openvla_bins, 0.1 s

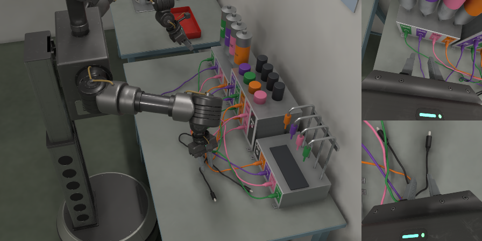R 105 182 1728, 18 86 47, -83 40 -40, 28. L 44 -367 2076, 56 49 67, 23 68 -69, 34. Base. Camera 1420, -1 -71 -70

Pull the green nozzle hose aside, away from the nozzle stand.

141 131 126 133 118 122 59 128 128 128 128 128 128 78 128 128 128
